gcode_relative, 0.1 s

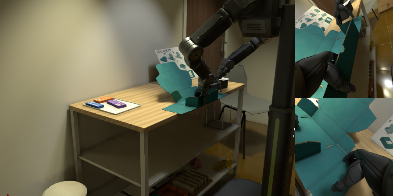R 405 -209 828, -20 20 -96, 94 31 -13, 73, tips 13 -3 104, 18 82 105, 4 82 106, -11 82 102, -23 82 89. L 342 55 817, -4 5 -100, -71 70 6, 69, tips 12 1 104, 18 -78 105, 3 -83 105, -10 -81 102, -24 -81 90. Base. Camera -521 1587 1339, 62 -73 -27, -76 -64 -1

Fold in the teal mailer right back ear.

T1 G91 G1 X1.1 Y-5.8 Z-1.5 A0.0 B2.4 C0.0 S72.5
T2 G91 G1 X0.0 Y0.0 Z0.0 A0.0 B0.0 C0.0 S72.4
T2 M100 (index) 0.0 -0.7 -1.0
T2 M100 (middle) 0.0 1.3 0.1
